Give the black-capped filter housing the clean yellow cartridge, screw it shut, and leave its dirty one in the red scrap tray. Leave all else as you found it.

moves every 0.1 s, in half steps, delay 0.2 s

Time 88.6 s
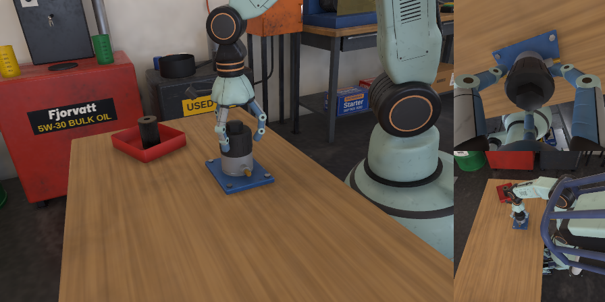C526 R497583439500600500525500597084t500450646i543525646m457525646e569474425

R500500500500386500500
R500500500500386500500
R500500500500384500500
R500500500500382500500
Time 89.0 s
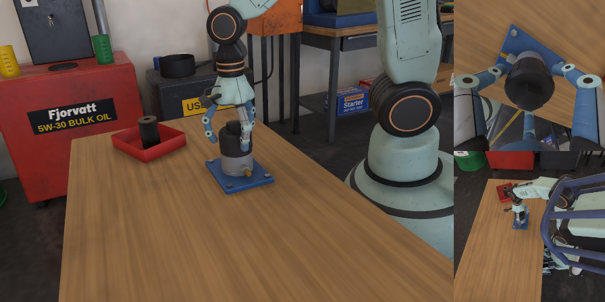C526 R497583439500600500453500588084t500450646i543525646m457525646e569474425

R500500500500386500500
R500500500502384499500
R500500500502386499500
R500500500500386500500
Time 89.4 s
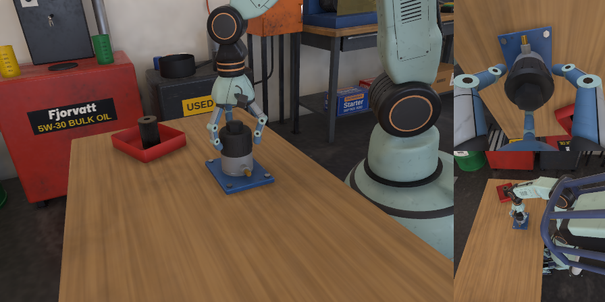C526 R497583439500600500400500509084t500450646i543525646m457525646e569474425

R500500500500386500500
R500500500500386500500
R500500500500384500500
R500500500500384500500
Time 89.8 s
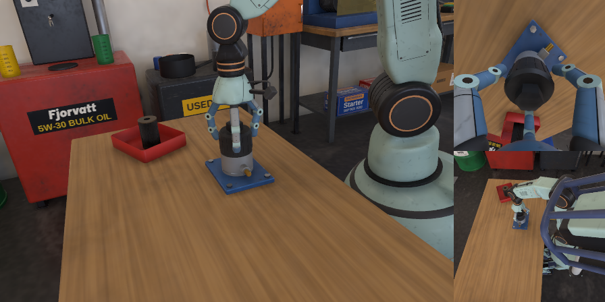C526 R497583439500600500428500430084t500450646i543525646m457525646e569474425

R500500500502384499500
R500500500502386499500
R500500500500384500500
R500500500500386500500
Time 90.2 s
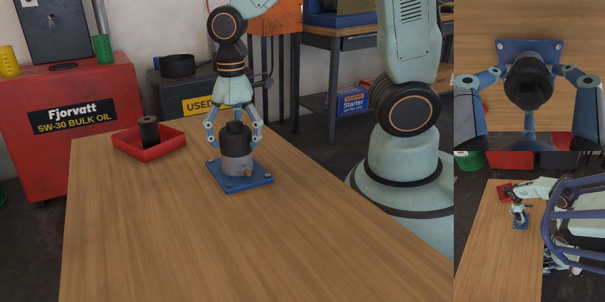C526 R497583439500600500496500400084t500450646i543525646m457525646e569474425

R500500500500396500500
R500500500500436500500
hold
hold
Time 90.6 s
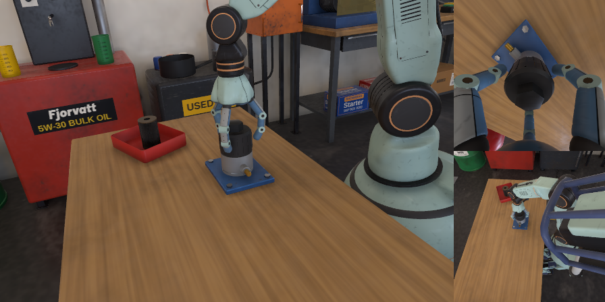C526 R497583439500600500571500429084t500450646i543525646m457525646e569474425

hold
Rt500512500i490494500m510495500
Rt500508500i490494499m510495499
R500500500501502502500t500503500i497498500m503498500
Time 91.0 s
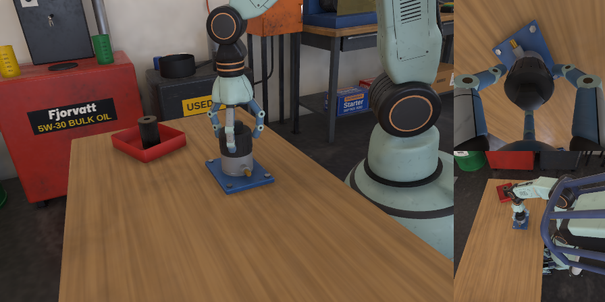C526 R497583439500600500578500437084t500450646i543525646m457525646e569474425

R500500500501504502500t500503500i496497500m504498500
Rt500516497i481489495m519489495
R500500500500510500500t500528492i467481487m533480487
R500500500500546500500t500533489i461478482m538477482
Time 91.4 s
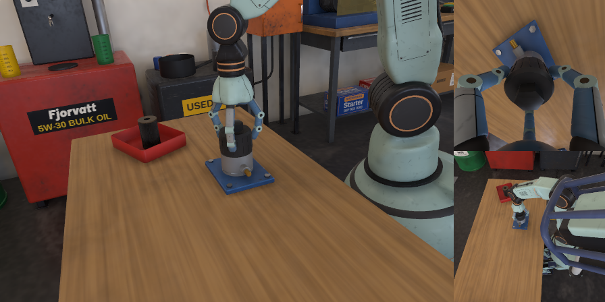C526 R497583439500600500577500436072t500456647i538522647m462522647e569474425

R500500500500584500500i462479482
R500500500498602501500
R500500500498608501500t500531489
R500500500500610500500i464479483m536477483
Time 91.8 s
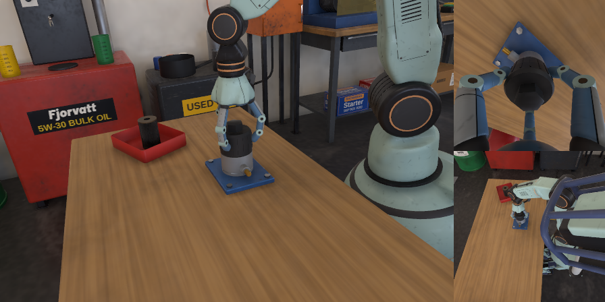C526 R497583439500600500543501410068t500458646i536521646m464522646e569474425

R500500500500610500500
R500500500498610501500
R500500500498612501500
R500500500500612500500
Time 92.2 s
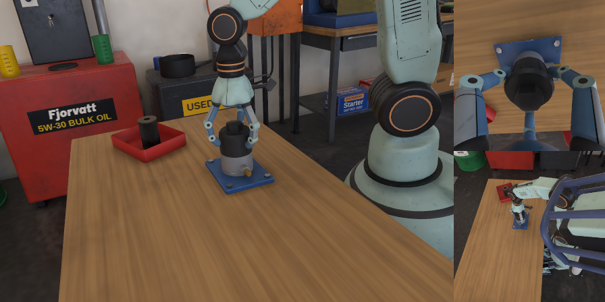C526 R497584439500600500454500411068t500458646i536521646m463522646e569474425

R500500500500610500500t500529490i464479484
R500500500498610501500
R500500500498608501500
R500500500500610500500
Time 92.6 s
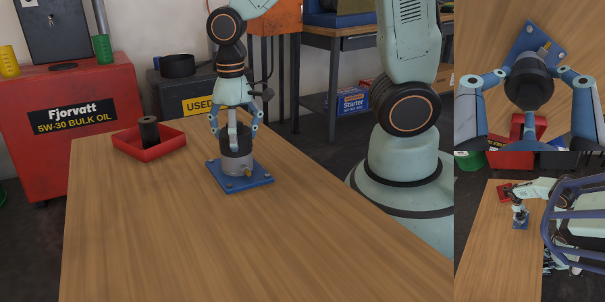C526 R497584439500600500403500475068t500458646i536521646m463522646e569474425

R500500500500610500500
R500500500501608502500
R500500500501612502500
R500500500498612501500
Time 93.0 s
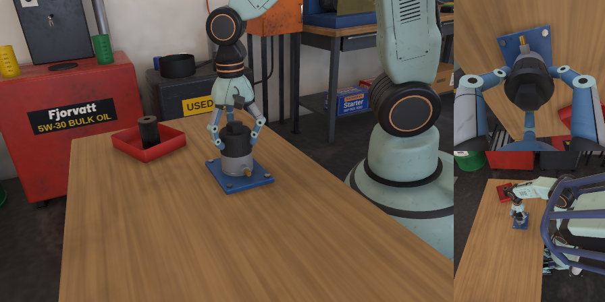C526 R497584439501600500416500554068t500458646i536521646m463522646e569474425

R501500502498610501500t500530490i464479483m536476483
R500500500500610500500
R500500500500610500500
R500500500500608500500
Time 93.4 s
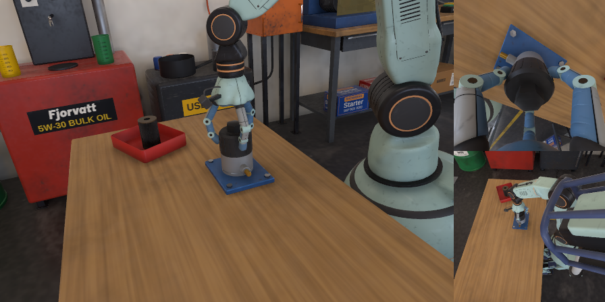C526 R497584439500600499474501596068t500458646i536521646m463522646e569474425

R500500500501602502500
R500500500501576502500
R502500499500552500500
R500500500500540500500i464480483m535475483
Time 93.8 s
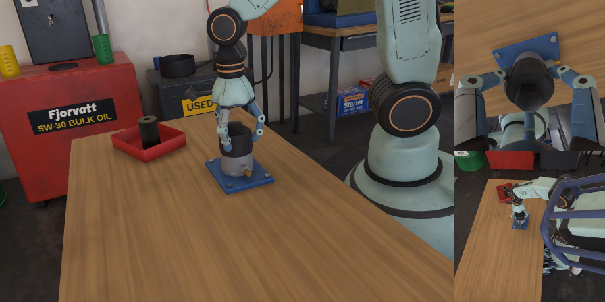C526 R497584439500600500553500585068t500458646i536521646m463522646e569474425

R500500500500538500500
R500500500500538500500
R500500500500538500500
R500500500500538500500
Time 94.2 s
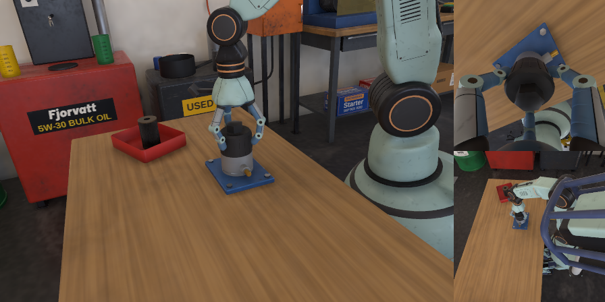C526 R497584439500600499575500567068t500458646i537521646m464522646e569474425

R500500500500536500500t500529490i462483483m533473483
R500500503500530500500i459486484m530472484
R498500501500490500500i457489484m528469484
Ri456492483m526466483
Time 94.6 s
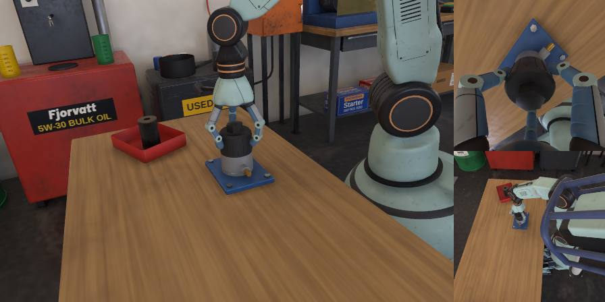C526 R497584438500600499587500550068t500458646i541515646m468526646e569474425

R500500500
hold
hold
R500500500500500500500
hold
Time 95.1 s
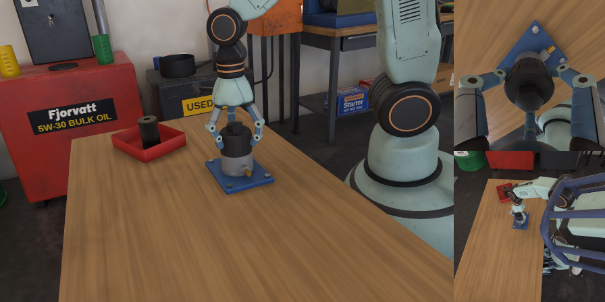C526 R497584439500600499582500557068t500458646i537518646m464523646e569474425

Rm531468482
Ri460489484m532468482
R500500500500500500500
hold
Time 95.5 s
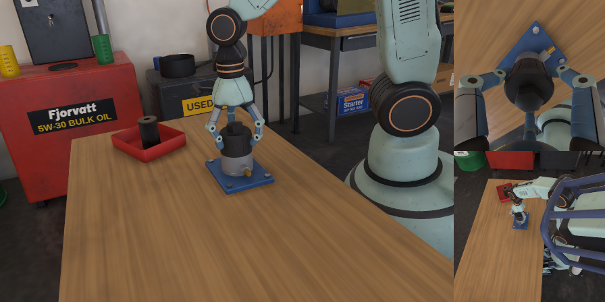C526 R497584439500600499582500558068t500458646i537519646m463523646e568474425

hold
hold
R502500496500506500500t500523494i470488490m528478489
R502498496500508500500t500508498i489497498m509491498
Rt500499500i500501500m499500500
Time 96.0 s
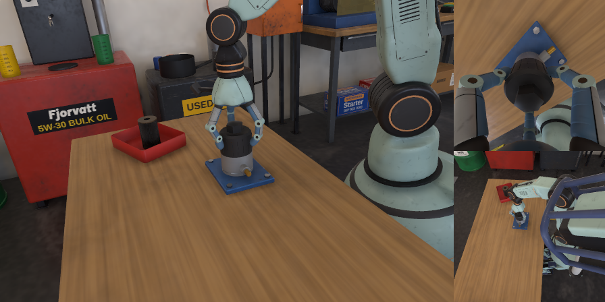C526 R497584439500600499581500559068t500458646i536520646m462522646e568474425

R503498498t500497500i501502500m496500500
R503496498t500495500i502503500m495501500
R502492499t500483500i513510500m485507500
R500472500t500483500i516512499m488507500
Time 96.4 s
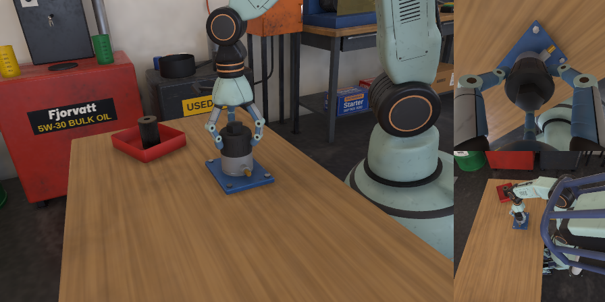C526 R497584439500600499582500557074t500456646i540520646m461523646e569474425

R500448500t500489500i512509500m491505500
R500424500i504503500
R500412500
R500410500502502499500i498499500
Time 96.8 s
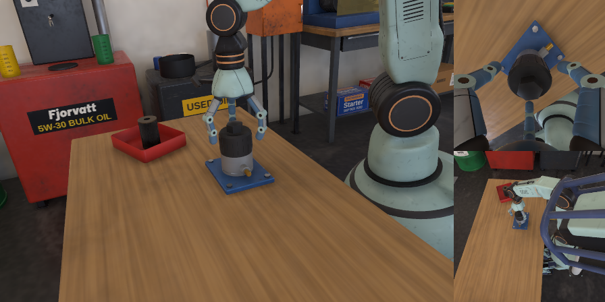C526 R497576439500600499583500556105t500440646i554531646m449530647e574473424

R500416500
R498430501
R498450501
R500474500500500500500
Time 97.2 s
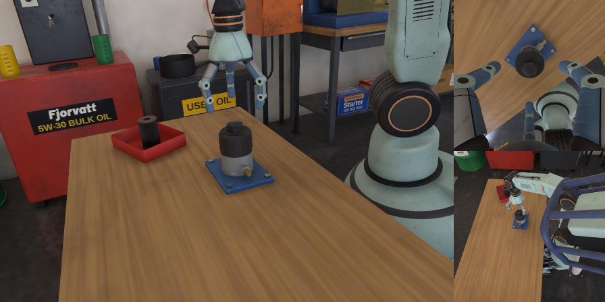C526 R497559439500600500583500556104t500440646i552531646m448530647e580473423

hold
hold
hold
hold
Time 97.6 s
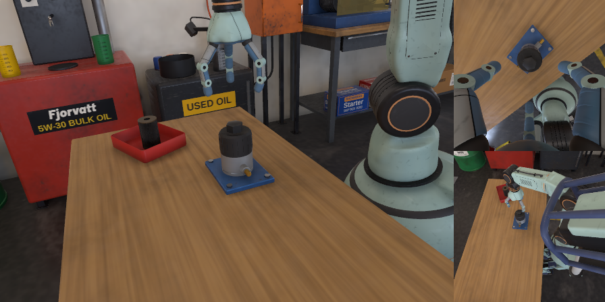C526 R497552439500600500583500556104t500440646i552530646m448530647e581473423

hold
hold
hold
hold
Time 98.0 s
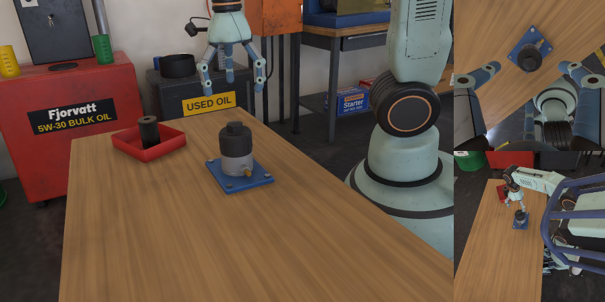C526 R497552439500600500583500556104t500440646i552530646m448530647e581473423

hold
hold
hold
hold
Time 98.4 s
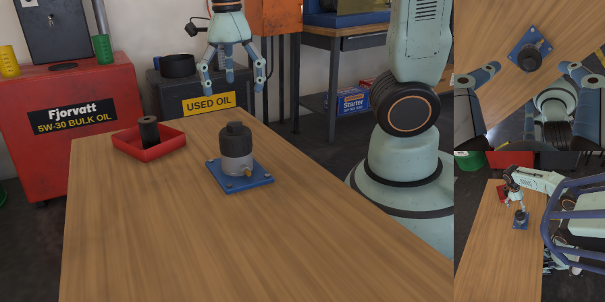C526 R497552439500600500583500556104t500440646i552530646m448530647e581473423

done
